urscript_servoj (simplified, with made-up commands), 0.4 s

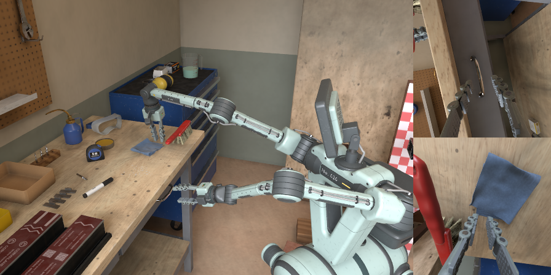R joints 120 27 115 36 31 91 -98, 500 -700 191, -17 -14 -98, 65 -76 0, 21. L joints 108 -23 -126 81 5 -33 -136, 523 -411 64, 50 -80 -33, -24 24 -94, 45. Torso joints 246. Camera 979 731 926, -40 -80 -44, -89 45 0
right: servoj([2.0980, 0.4678, 2.0016, 0.6214, 0.5433, 1.5795, -1.7111])
right: rq_move(209)
left: servoj([1.8827, -0.4078, -2.1919, 1.4222, 0.0788, -0.5765, -2.3796])
left: rq_move(156)
set_torso([0.246])

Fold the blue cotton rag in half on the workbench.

right: servoj([2.0810, 0.4691, 2.0088, 0.6389, 0.5521, 1.5517, -1.7148])
left: servoj([1.8827, -0.4073, -2.1916, 1.4232, 0.0783, -0.5771, -2.3795])
